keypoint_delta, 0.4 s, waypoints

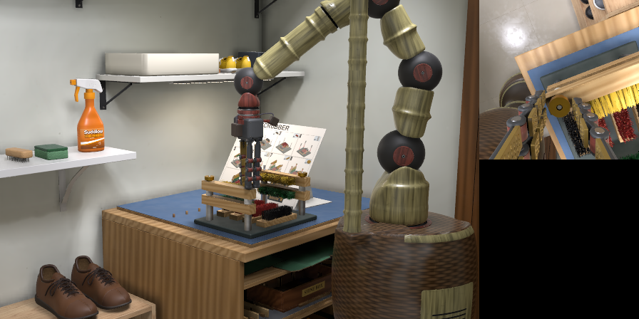R 26 364 1815, 0 100 0, -46 0 89, 37. Base. Camera 541, 0 17 99, 100 -1 0

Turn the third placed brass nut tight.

R500500500531500546469501454 B500500500
